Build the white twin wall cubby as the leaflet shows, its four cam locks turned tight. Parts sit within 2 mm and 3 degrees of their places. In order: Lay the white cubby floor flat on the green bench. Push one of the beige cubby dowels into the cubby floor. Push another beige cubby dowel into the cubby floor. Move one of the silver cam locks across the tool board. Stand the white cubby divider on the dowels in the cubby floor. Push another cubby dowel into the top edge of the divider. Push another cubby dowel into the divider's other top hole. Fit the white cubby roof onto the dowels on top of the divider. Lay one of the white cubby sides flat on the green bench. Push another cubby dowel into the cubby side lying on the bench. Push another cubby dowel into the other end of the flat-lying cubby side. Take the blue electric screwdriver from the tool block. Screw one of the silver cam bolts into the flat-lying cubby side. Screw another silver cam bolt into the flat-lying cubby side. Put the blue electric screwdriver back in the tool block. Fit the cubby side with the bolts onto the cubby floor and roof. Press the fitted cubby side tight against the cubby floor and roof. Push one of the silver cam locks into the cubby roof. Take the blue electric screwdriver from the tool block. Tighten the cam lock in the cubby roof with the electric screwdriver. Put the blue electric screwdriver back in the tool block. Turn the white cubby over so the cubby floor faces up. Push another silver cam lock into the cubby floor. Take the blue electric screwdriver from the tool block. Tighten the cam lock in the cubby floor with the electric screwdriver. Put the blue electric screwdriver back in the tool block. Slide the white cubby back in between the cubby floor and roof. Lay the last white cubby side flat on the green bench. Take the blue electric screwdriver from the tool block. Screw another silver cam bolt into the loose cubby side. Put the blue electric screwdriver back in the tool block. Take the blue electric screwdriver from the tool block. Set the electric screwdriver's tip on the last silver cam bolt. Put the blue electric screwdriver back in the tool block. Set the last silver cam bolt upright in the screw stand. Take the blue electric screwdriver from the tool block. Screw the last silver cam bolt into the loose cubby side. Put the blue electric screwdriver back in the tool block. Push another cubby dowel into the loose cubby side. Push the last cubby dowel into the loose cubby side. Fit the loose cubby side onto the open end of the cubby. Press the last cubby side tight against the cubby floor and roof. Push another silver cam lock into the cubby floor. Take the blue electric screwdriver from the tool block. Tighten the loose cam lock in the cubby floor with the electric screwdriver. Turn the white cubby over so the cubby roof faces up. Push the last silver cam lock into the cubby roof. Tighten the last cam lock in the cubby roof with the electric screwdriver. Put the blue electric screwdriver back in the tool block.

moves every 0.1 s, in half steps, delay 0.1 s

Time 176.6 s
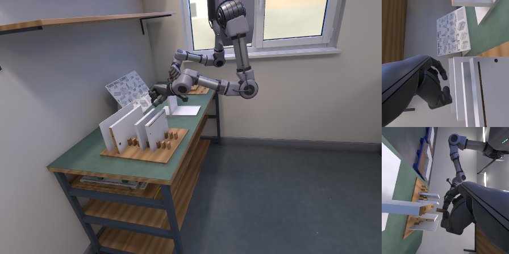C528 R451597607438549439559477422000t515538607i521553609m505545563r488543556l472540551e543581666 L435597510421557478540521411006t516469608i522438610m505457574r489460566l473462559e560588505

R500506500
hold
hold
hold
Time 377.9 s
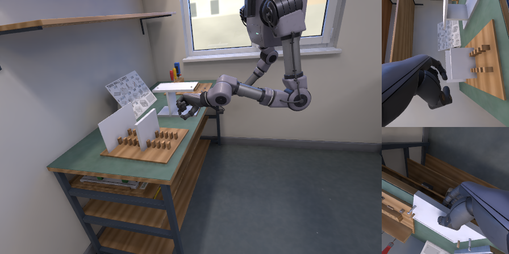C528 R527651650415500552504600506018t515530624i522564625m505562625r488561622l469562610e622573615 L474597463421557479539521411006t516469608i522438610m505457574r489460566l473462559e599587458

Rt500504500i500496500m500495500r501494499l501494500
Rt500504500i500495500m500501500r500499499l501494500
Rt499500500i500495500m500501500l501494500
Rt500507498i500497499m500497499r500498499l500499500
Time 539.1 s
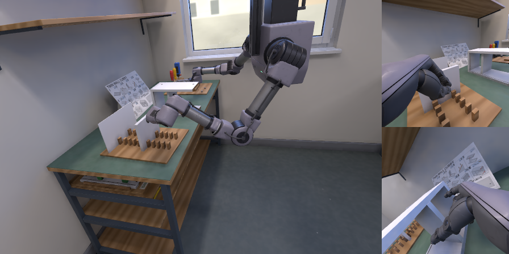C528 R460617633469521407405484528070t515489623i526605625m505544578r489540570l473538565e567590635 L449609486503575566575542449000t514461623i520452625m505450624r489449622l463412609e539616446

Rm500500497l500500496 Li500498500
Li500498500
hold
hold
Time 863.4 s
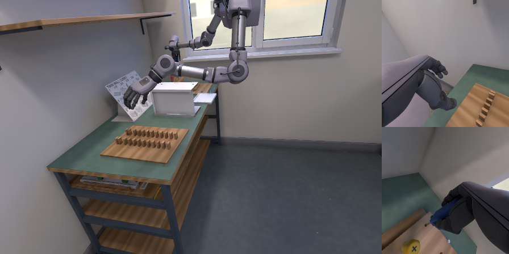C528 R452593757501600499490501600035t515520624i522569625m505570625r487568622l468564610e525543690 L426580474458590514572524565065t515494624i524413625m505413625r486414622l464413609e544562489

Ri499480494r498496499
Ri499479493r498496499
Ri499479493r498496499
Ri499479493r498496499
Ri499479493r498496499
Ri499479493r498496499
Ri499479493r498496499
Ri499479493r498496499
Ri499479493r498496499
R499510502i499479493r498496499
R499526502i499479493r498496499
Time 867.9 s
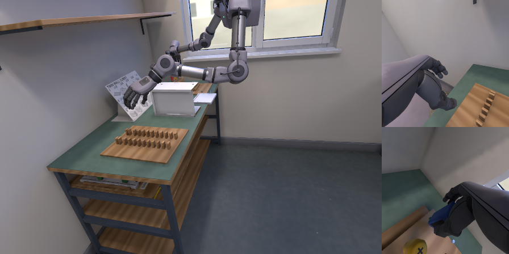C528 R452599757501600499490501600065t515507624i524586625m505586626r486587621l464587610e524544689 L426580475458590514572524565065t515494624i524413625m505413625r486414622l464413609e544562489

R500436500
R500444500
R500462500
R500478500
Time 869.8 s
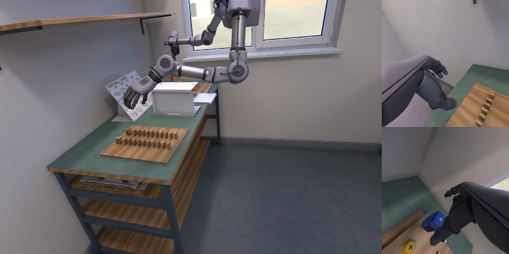C528 R452584757501600499490501600071t515488623i526605624m505543576r489539567l473537562e527541693 L426580474458590514572524565065t515494624i524413625m505413625r486414622l464413609e544562489

R519510506506498500500t500503501i499492501l500501497
R551526512522494500500t500506501i499489501
R577538512530490500500t501509501i499487500
R582542501532484502500t500511500i499489496
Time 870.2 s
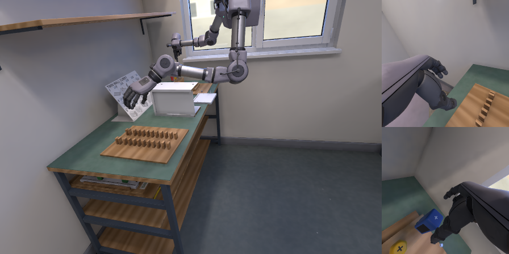C528 R462589760501599512486488598060t515494624i525594626m505543574r489540566l473537560e540544695 L426580474458590514572524565065t515494624i524413625m505413625r486414622l464413609e544562489

R574538487527480503500t500511499i499489492
R574538472521474502500t500511494i500490488
R570536455512470503500t500511489i499491488
R568536441506468502500t500510485i499491492
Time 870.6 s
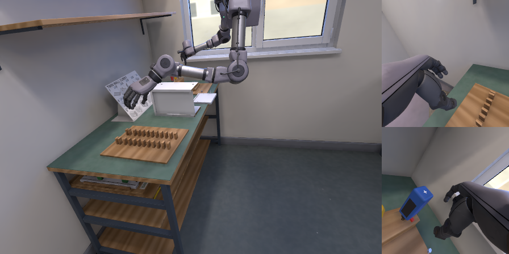C528 R477596755495596528469472591038t515509619i524579613m505543574r489540566l473537560e566540700 L426580474458590514572524565065t515494624i524413625m505413625r486414622l464413609e544562489

R566538430500470500500t500510489i499490496
R563534426496472498500t500510494i499490499
R552538431492474499500t500511499
R543548442490480498500t500510500i499495500
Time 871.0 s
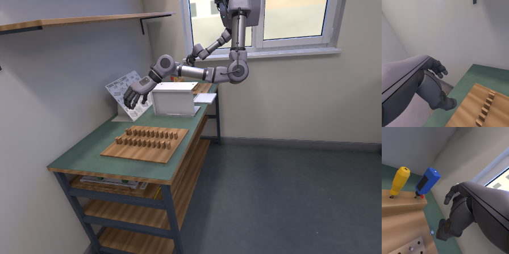C528 R490604740489596525450473582019t515521609i523568610m505543574r489540566l473537560e582531702 L426580475458590514572524565065t515494624i524413625m505413625r486414622l464413609e544562489

R532566459492486499500t500505500i500499500
R517582479t501502498i500494497m500500499r500500499l500500499
R506592492t500495500i500499500m500501500r500501500l500501500
R500596496t500498500i500498500m500500501r500501500l500500501
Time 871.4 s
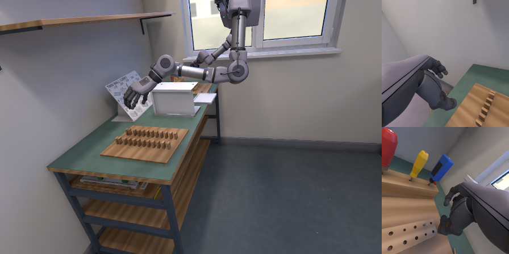C528 R495621734488597521445476580012t516526608i522563608m505544574r489540566l473538559e585543690 L426580474458590514572524565065t515494624i524413625m505413625r486414622l464413609e544562489

R497584501500498500500t500503501m500500501r500500501l500500501
R498562506t500504500
R497538507t500505500
R498522504t500507497i499493497m500500498r500500498l500500499
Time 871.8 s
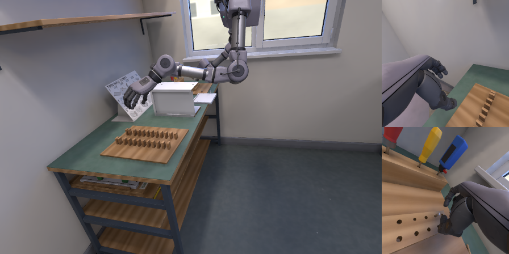C528 R494635735488597521444476580011t516528609i522563609m505544575r489540567l473538560e579552681 L426580475458590514572524565065t515494624i524413625m505413625r486414622l464413609e544562489

R499510502t500501500i500500501m500500499r500500499
Rt500501500i500499500
Rt500498501i500504502m500500501r500500501
hold
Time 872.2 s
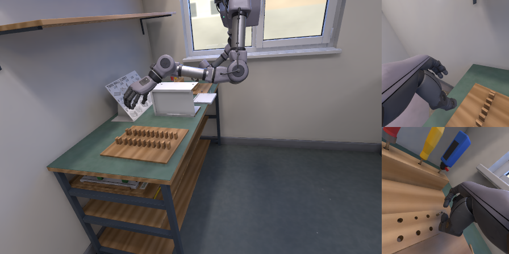C528 R494636735488597521444476580008t516530608i522563610m505544574r489540566l473538559e578553681 L426580474458590514572524565065t515494624i524413625m505413625r486414622l464413609e544562489

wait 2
R499510502
R498518504
R498522504
R498522506
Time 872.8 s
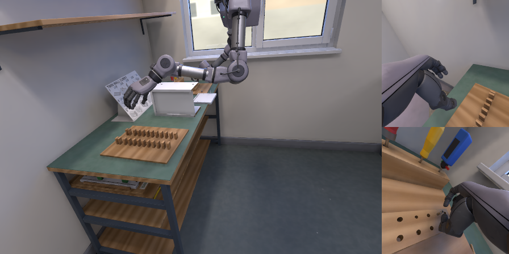C528 R494639735488597521444476580009t516530608i522563610m505544574r489540566l473538559e576555680 L426580474458590514572524565065t515494624i524413625m505413625r486414622l464413609e544562489

R498520506
R498518506
R499512502
hold
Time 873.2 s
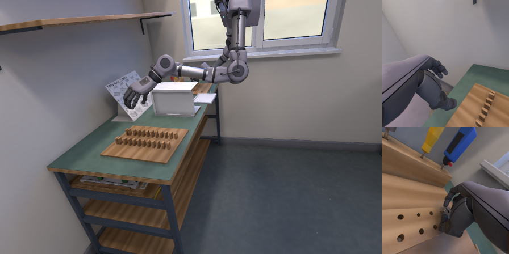C528 R493643736488597521444476580009t516530608i522563610m505544574r489540566l473538559e573556679 L426580474458590514572524565065t515494624i524413625m505413625r486414622l464413609e544562489

R500500500
hold
Rt500503500i500498500
Rt500506500i500495500
hold
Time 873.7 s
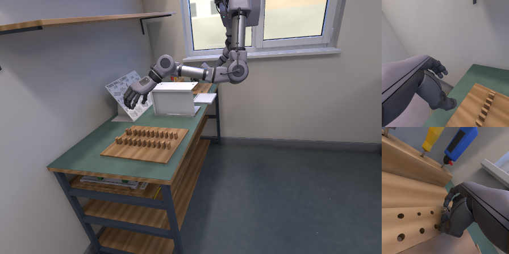C528 R493643736488597521444476580007t516531608i522562610m505544574r489540566l473538559e573556679 L426580474458590514572524565065t515494624i524413625m505413625r486414622l464413609e544562489

Ri500495500
Ri500495500
Rt500502500i500495500
Rt500502500i500495500
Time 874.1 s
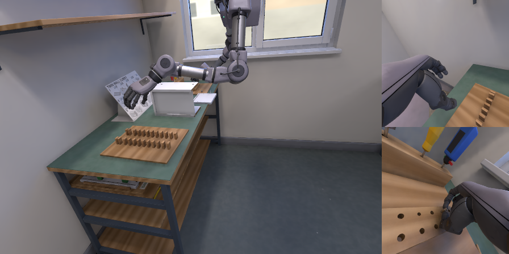C528 R493643736488597521444476580000t516536608i522556610m505544574r489540566l473538559e573556679 L426580474458590514572524565065t515494624i524413625m505413625r486414622l464413609e544562489

Rt500503500i500500499
Rt500500499i500498499
Rt501502498i500496497m500500498r500500498l500500499
Rm500500497r500500497l500500497
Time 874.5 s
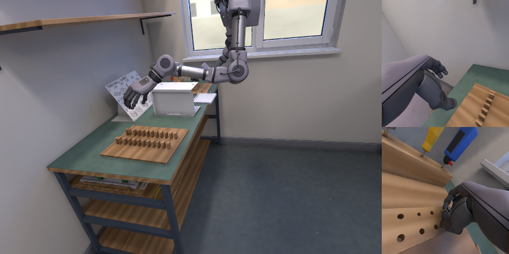C528 R493643736488597521444476580000t516537608i522555610m505544574r489540566l473538559e573556679 L426580474458590514572524565065t515494624i524413625m505413625r486414622l464413609e544562489

Ri500497498m500500497
Rt500502500i500498500m500500497r500500497
Rm500500497r500500497l500501498
Rm500500497r500501498
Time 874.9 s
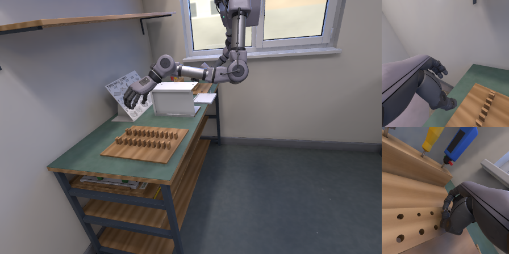C528 R493643736488597521444476580000t516537608i521554610m505544571r489540562l473538556e573556679 L426580474458590514572524565065t515494624i524413625m505413625r486414622l464413609e544562489

Ri500498498
hold
hold
R501492498
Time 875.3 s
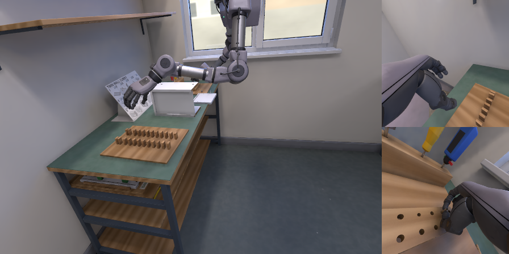C528 R493643736488597521444476580000t515537608i521554609m505544568r488541561l473539555e573556679 L426580474458590514572524565065t515494624i524413625m505413625r486414622l464413609e544562489

R502486496
R503482497498498499500
R503482497495496496500
R500482500487490490500
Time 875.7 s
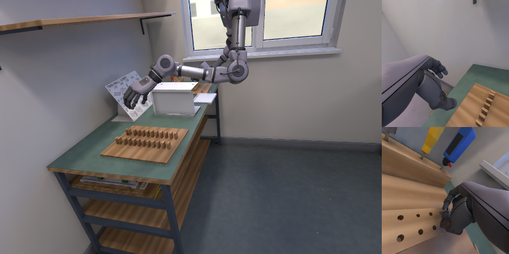C528 R494640736489597520444477579000t515537608i521554609m505544568r488541561l473539555e576554680 L426580474458590514572524565065t515494624i524413625m505413625r486414622l464413609e544562489

R500482500479484487500
R501482498479482487500
R502486496482482486500
R500492496485488489500
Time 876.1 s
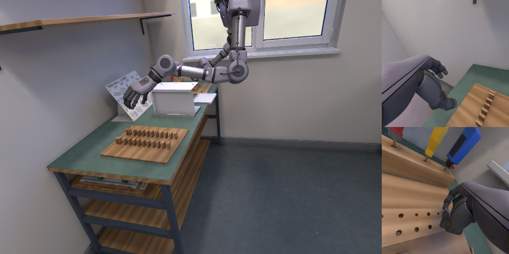C528 R494637735496600506434493574000t515537608i521554609m505544568r488541561l473539555e578549687 L426580475458590514572524565065t515494624i524413625m505413625r486414622l464413609e544562489

R499494497490492494500
hold
hold
R500500500
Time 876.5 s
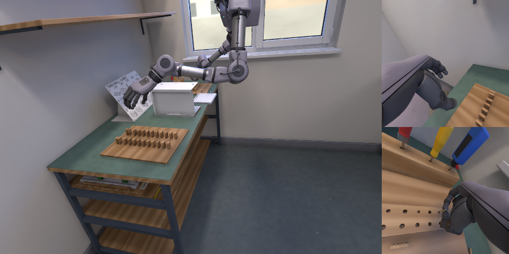C528 R494636734500600500430500571000t515537608i521554609m505544568r488541561l473539555e577547689 L426580474458590514572524565065t515494624i524413625m505413625r486414622l464413609e544562489

hold
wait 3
B499504500
B497514500
B494529500
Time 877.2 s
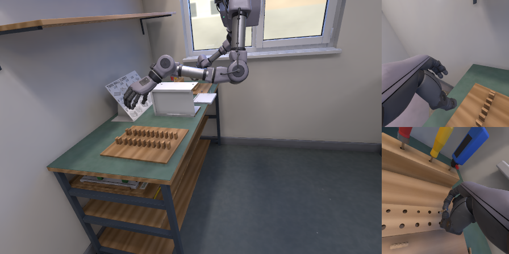C528 R495635733500600500430500571000t515537608i521554609m505544568r488541561l473539555e578547687 L426580473458590514572524565065t515494624i524413625m505413625r486414622l464413609e544562486

B491543500
B488553500
B488556500
B488554500
